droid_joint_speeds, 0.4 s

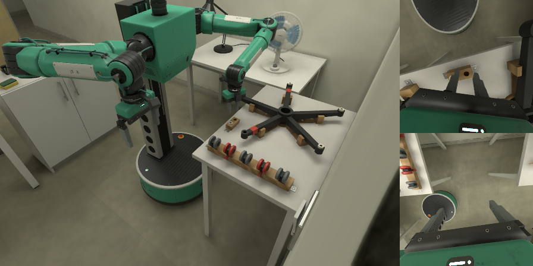R joints 15 109 -6 107 110 -93 14, 423 -558 344, 0 0 -100, 0 -100 0, 110. L joints 87 21 -105 113 -99 76 62, 455 14 78, 0 0 -100, 52 86 0, 33. Torso joints 622. Base. Camera 884 -923 820, -43 62 -66, 84 54 -4

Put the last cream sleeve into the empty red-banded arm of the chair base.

[0.00, 0.00, 0.01, 0.00, 0.00, 0.00, 0.00, 0.00, -0.07, -0.26, 0.01, -0.29, 0.02, -0.01, 0.32, 0.70, -0.001, 0.000, 0.000, 0.000]
